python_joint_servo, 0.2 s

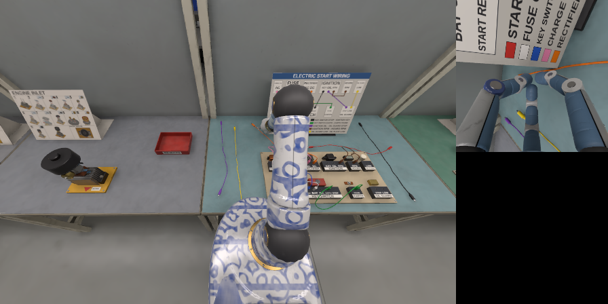R joints 0 46 -10 104 -32 -14 -134, 688 -82 85, 67 -6 -74, -70 27 -66, 7, tips 0 -8 146, 11 7 147, -12 6 147. Torso joints 577. Base. Head 0 55. Camera 12 151 770, 57 0 -82, 0 -100 0
arm.servo_j([0.006, 0.799, -0.179, 1.806, -0.553, -0.239, -2.341])
arm.gripper.move(0.007)
arm.move_thumb(0.000, -0.008, 0.146)
arm.move_index(0.011, 0.007, 0.147)
arm.move_middle(-0.012, 0.006, 0.147)
torso.move(0.577)
base.move(0.000, 0.000, 0.000)
head.move(0.000, 0.960)

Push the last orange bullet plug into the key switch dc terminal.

arm.servo_j([-0.070, 0.902, -0.263, 1.750, -0.589, -0.462, -2.488])
arm.gripper.move(0.008)
arm.move_thumb(0.000, -0.009, 0.146)
